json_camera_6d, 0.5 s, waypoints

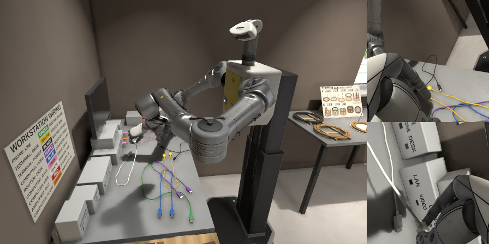R -306 125 1323, -26 55 79, -89 18 -42, 4, tips 16 37 135, 17 66 136, 7 48 68, -11 45 61. L -100 81 994, -9 88 46, -46 37 -81, 19, tips 15 -26 134, 16 -76 135, 7 -47 80, -11 -43 71. Base. Camera 776, 1 -91 -42
{"right": {"position": [-0.306, 0.125, 1.323], "rotation": [0.371, 0.816, -0.443, -0.892, 0.179, -0.415], "gripper": 0.004, "thumb": [0.016, 0.037, 0.135], "index": [0.017, 0.066, 0.136], "middle": [0.007, 0.048, 0.068], "ring": [-0.011, 0.045, 0.061]}, "left": {"position": [-0.100, 0.081, 0.994], "rotation": [0.884, 0.288, -0.369, -0.458, 0.372, -0.807], "gripper": 0.019, "thumb": [0.015, -0.026, 0.134], "index": [0.016, -0.076, 0.135], "middle": [0.007, -0.047, 0.080], "ring": [-0.011, -0.043, 0.071]}, "base": [0.000, 0.000, 0.000]}

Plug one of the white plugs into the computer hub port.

{"right": {"position": [-0.324, 0.080, 1.318], "rotation": [0.701, 0.691, -0.177, -0.537, 0.348, -0.769], "gripper": 0.000, "thumb": [0.020, 0.064, 0.124], "index": [0.022, 0.040, 0.125], "middle": [0.007, 0.048, 0.069], "ring": [-0.011, 0.046, 0.061]}, "left": {"position": [-0.100, 0.081, 0.994], "rotation": [0.884, 0.287, -0.370, -0.458, 0.371, -0.808], "gripper": 0.018, "thumb": [0.015, -0.025, 0.134], "index": [0.016, -0.076, 0.135], "middle": [0.007, -0.047, 0.080], "ring": [-0.011, -0.043, 0.071]}, "base": [0.000, 0.000, 0.000]}
